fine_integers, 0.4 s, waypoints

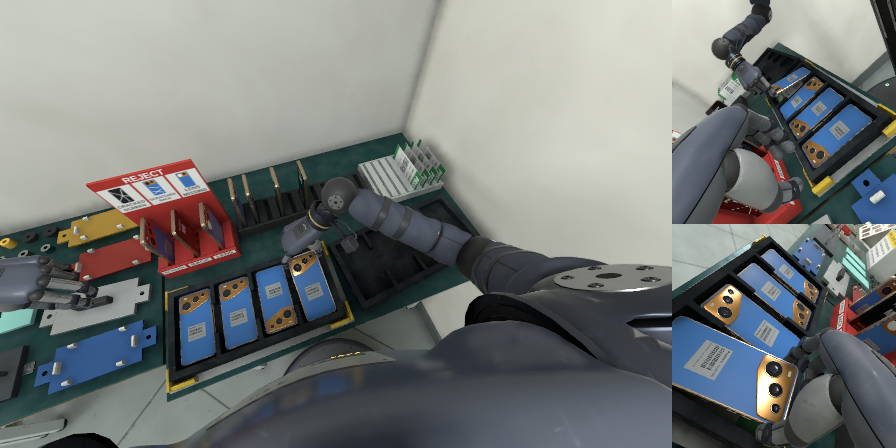R 390 -14 74, -2 2 -100, -9 100 2, 49, tips 15 3 125, 16 90 126, 6 45 63, -10 43 56, -22 42 51. L 367 400 211, 1 -17 -99, 11 98 -17, 28, tips 15 -26 125, 23 -68 125, 6 -68 125, -10 -40 66, -21 -39 60. Base. Camera 116 -20 674, 50 -15 -85, -29 -96 0
38961,-1367,7423,1395,-31175,-332,4927,1527,309,12454,1589,8991,12574,617,4480,6290,-1010,4261,5599,-2199,4174,5087,36673,39993,21133,1717,31028,-2646,2760,1540,-2566,12461,2345,-6822,12521,582,-6829,12507,-953,-4012,6583,-2083,-3900,5976,0,0,0

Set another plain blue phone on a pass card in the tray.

39193,-1334,5624,1415,-31348,-347,3590,1525,202,12454,1593,9098,12574,617,4430,6355,-1060,4212,5659,-2124,4097,5146,36666,39979,21126,1719,31030,-2647,2793,1529,-2571,12464,2343,-6827,12519,584,-6812,12501,-955,-4012,6580,-2060,-3902,5992,0,-1,1
